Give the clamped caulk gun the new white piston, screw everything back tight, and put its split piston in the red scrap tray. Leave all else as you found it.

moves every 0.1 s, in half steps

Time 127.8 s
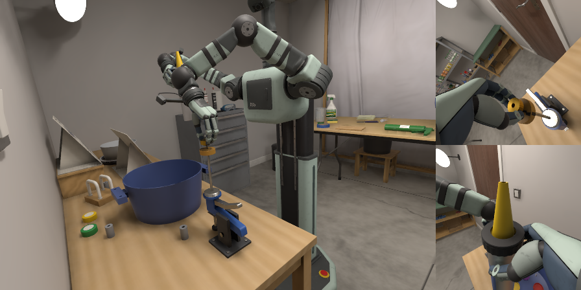C514 R467486473570564468458500409046t513509604i518568605m503568605r489564602e477464577 L490531398500600500435500576018t515476605i520443606m505447605r491464546e529455436

hold
L502500498t501479492i498515495
L502500498
hold
hold
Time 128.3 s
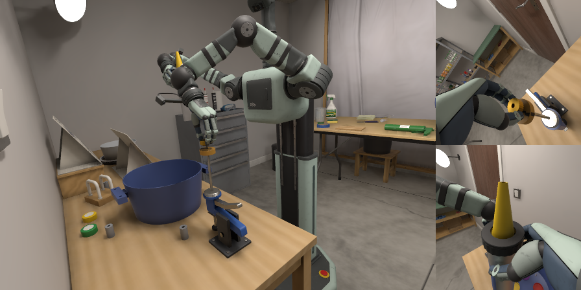C514 R467486473570564468458500409046t513509604i518568605m503568605r489564602e477464577 L490532398500600500435500576018t514476605i520443606m505447605r491464546e529456436

hold
hold
L510454503500504502500t501478492e510484501
L521416509500508502500e528464502
L552426527500510500500e554438503
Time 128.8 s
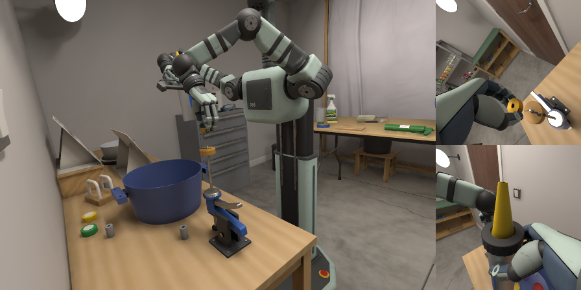C514 R467486473570564468458500409046t513509604i518568605m503568605r489564602e477464577 L492521399500600500438500579018t513476605i520443606m505447605r491464546e533451436

L581464545500514500500e577424508
L595490555500514500500e587426511
L595510555500512500500e574448500
L573546542502512500500e539480478
L545582523502514500500e496510462
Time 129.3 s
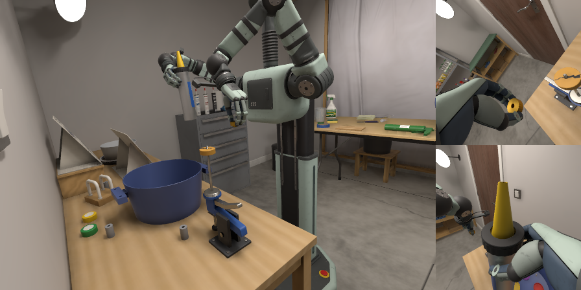C514 R468486474570564468458500409046t513509604i518568605m503568605r489564602e477464577 L514525412499600500448500586018t513476605i520443606m505447605r491464546e552436435

L521602509502514498500e462534464
L508608504500512498500e444548469
L506610502500512500500t501479492e435558478
L506606502500512502500e434566474
L506606502500512500500e434578476
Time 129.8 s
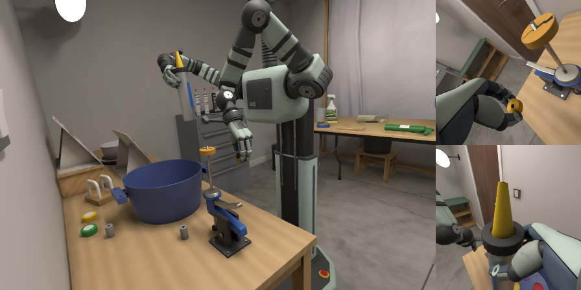C514 R467486473570564468458500409046t513509604i518568605m503568605r489564602e477464577 L515554413500600500459500591018t512476604i520444606m505446605r491464546e537449427

L504608500500512500500
L504610498500512500500
L504606498500512502500
L504608500500512502500
L504604500500512500500e465606482
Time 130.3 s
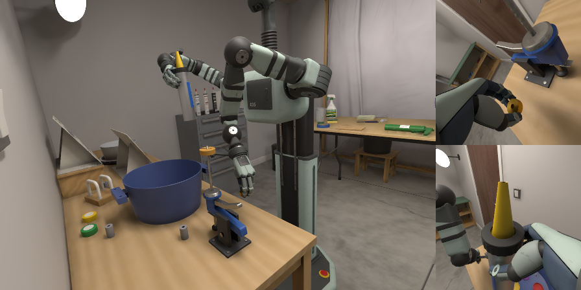C514 R467486473570564468458500409046t513509604i518568605m503568605r489564602e477464577 L515584412500600500469500595018t511476604i520444606m505446605r491464546e522472426

L504588500500510500500e479600475
L504574498500508500500e487582485
L504558498t504479493e493564488
L504542500e499554486
L504530500498500502500e500538492
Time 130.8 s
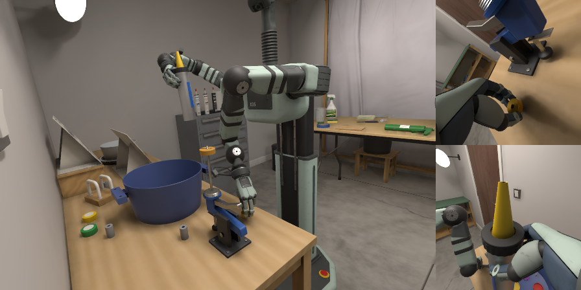C514 R467486473570564468458500409046t513509604i518568605m503568605r489564602e477464577 L516602412500600500473500596018t512476604i520444606m505446605r491464546e519493421

L502524500e498526500
L502512500e498512502
Le500506500
hold
hold
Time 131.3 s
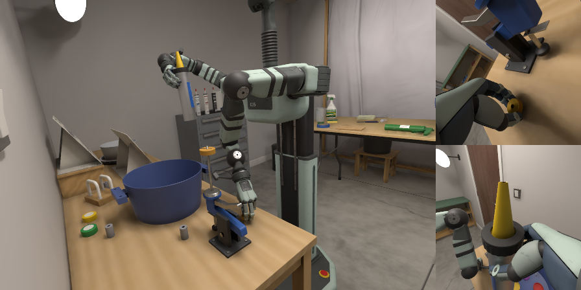C514 R467486473570564468458500409046t513509604i518568605m503568605r489564602e477464577 L516604412500600500473500596018t512476604i520444606m505446605r491464546e519497421

Lt503484495i499511497m500505498
Lt501494499i500504499m500502499
L502498500t500501500i500499500m500499500
L502496500
L502496500i499499500m500499500
L502488500t500501500m500499500
L502450500500502500500t500503500i500497500m500497500
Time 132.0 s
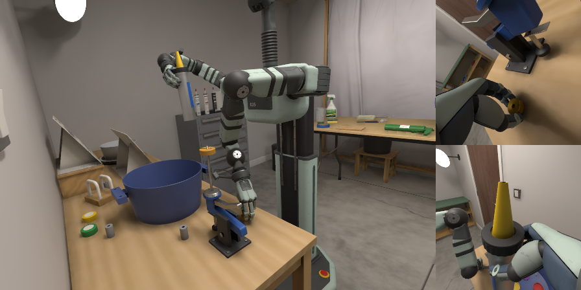C514 R467486473570564468458500409046t513509604i518568605m503568605r489564602e477464577 L515603412500600500473500596023t512478605i520442606m504444605r491464546e519496421

Rt502523496i499488498r501497500 L502408500500504500500t500507500i500494500m500494500r500501503
L502388500500506500500t501509499i500492499m500491500r501502505
L502386502t501510499i500490499m501489500r501502506
L502386502502504500500t501510500i500490500m501488500r500501505e539388510
L502386500502506500500t500511500i500489500m501488500r500500504e549386515
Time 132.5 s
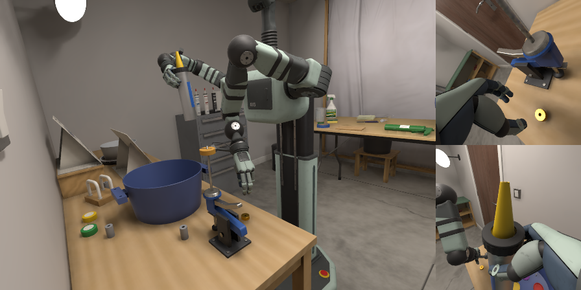C514 R467486473570564468458500409046t513509604i517567605m503568605r489564602e477464577 L515575413500600500477500597047t513490604i520430605m505431605r492467553e526469420

L504386500500506500500i500493500m500492500e559396511
L502386500500506500500t500505500i500497500e568408504
L502386500e574416504
L500388498500504500500e577424512
L492390492500506500500e576426530
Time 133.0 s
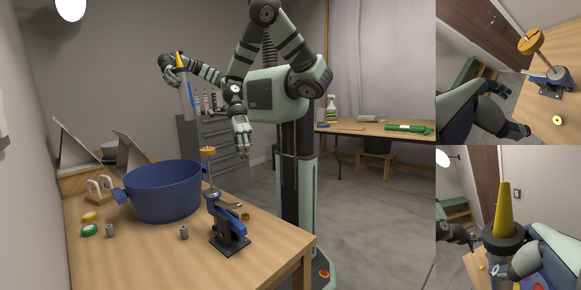C514 R467486473570564468458500409046t513509604i517567605m503568605r489564602e477464577 L515544412500600500482500598063t513498604i520423605m505424605r492466555e545444423

L479398485500508500500e564442534
L450428469500506500500
L423464452500506498500
L411490443500506498500
L415506445
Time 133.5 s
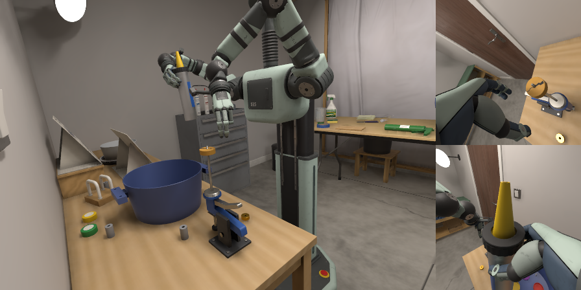C514 R467486473570564468458500409046t513509604i517567605m503568605r489564602e476464577 L500528403501600500489500599063t513499604i520423605m505423605r492466555e548440428

L442524461500504502500
L471538478
L491542490
Rt500523496 L500538498
L502522500
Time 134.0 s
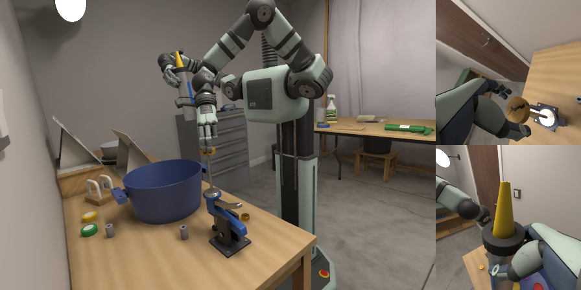C514 R467486473570564468458500409046t513509604i517567605m503568605r489564602e477464577 L490537397500600500491500600063t513499604i520423605m505423605r492466555e540447426

hold
hold
hold
hold
hold
hold
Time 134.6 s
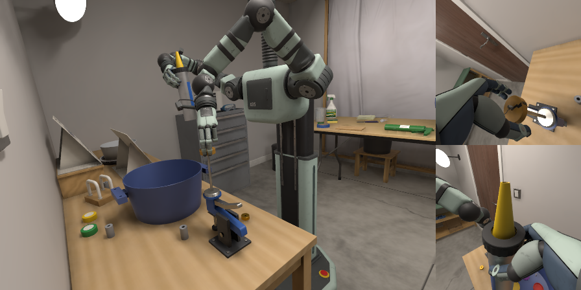C514 R467486473570564468458500409046t513509604i517567605m503568605r489564602e477464577 L490538397500600500491500600063t513499604i520423605m505423605r492466555e539448425

L504498500
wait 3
L504500498t500495500i500503500m500504500
L506502498t500494500i500505500m500505500
Lt500494500m500505500
Lt500495500i500505500m500505500
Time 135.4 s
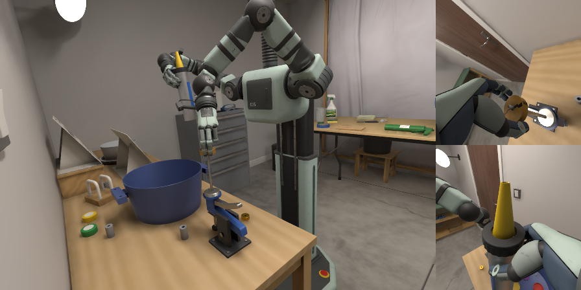C514 R467486473570564468458500409046t513509604i517567605m503568605r489564602e477464577 L490538397500600500491500600052t513493604i520428605m505429605r492466555e539448425

Lt500495500i500505500m500505500
Lt500495500i500505500m500505500
Lt500495500i500505500m500505500
Lt500496500i500505500m500505500
Lt500501500i500505500m501500500
L504496498t500496500i500501500m500501500
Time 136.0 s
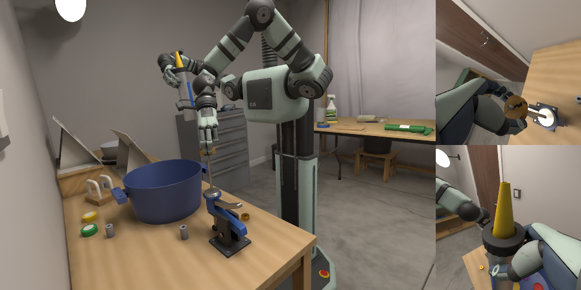C514 R467486473570564468458500409046t513509604i517567605m503568605r489564602e477464577 L490538397500600500490500600041t513489604i520435606m505435605r492466555e539448425

L504484500t501488499i500503500m500504499r500500498
L504470500t501481497i499506499m499508498
L504464500i499508499r500500497
L504462500t501482496i499510498m500510497
L502462500m500510498r500500498
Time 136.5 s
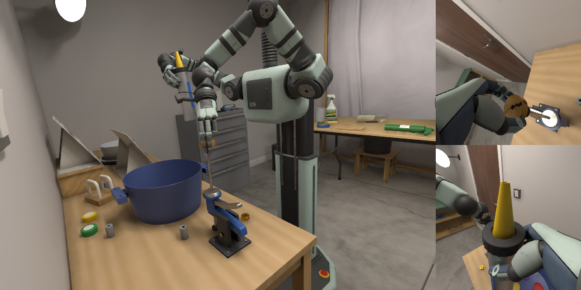C514 R467486473570564468458500409046t513509604i517567605m503568605r489564602e477464577 L491531397500600500491500600038t513486604i520435606m505435605r492466552e542444427

L502464500r500500498
L504464500m500509498r500500498
L504466500
L504478500r500499498
hold
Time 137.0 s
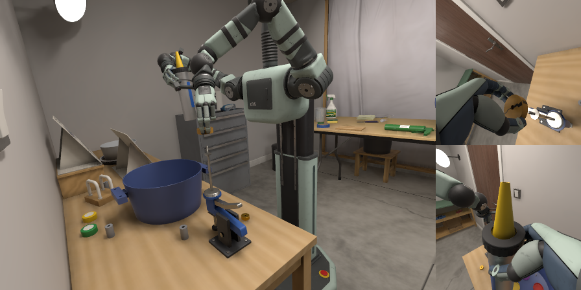C514 R467486473570564468458500409046t513509604i517567605m503568605r489564602e477464577 L491523397500600500491500600038t513486604i520435605m505436605r492466549e546441429

hold
Lr500499498
hold
hold
L504498500 B500499497
B502496490
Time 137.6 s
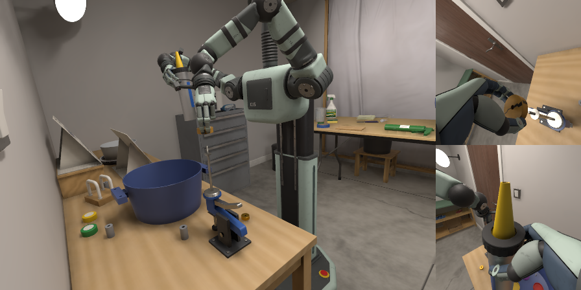C514 R467486474570564468458500409046t513509604i517567605m503568605r489564602e477464577 L490523397500600500491500600038t513486604i520435605m505436605r492464547e545441429

B504492480
B506488469
B507484458
B509480448
B510476441
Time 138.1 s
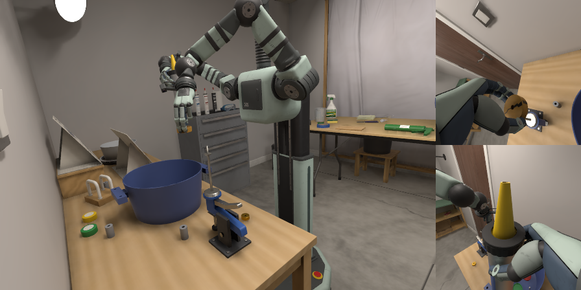C514 R458486491565564459447500415046t513509604i517567605m503568605r489564602e481464593 L471523412500600500504500600038t513486604i520435605m505436605r492464547e530441437

B511473434
B512472428
B512470423
B512469422
B513468421
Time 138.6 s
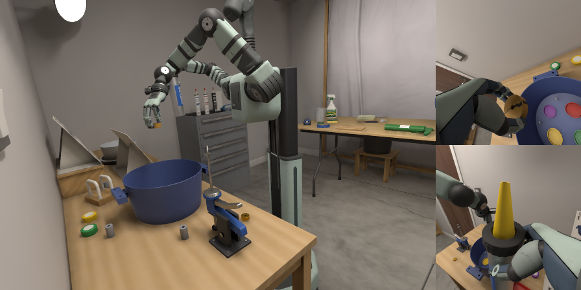C514 R446486532552564443426500433046t513509604i517567605m503568605r489564602e495464624 L437523453500600500530500595038t513486604i520435605m505436605r492464547e501441461

B513468420
B512469422
B512471425
B511473430
B510476439
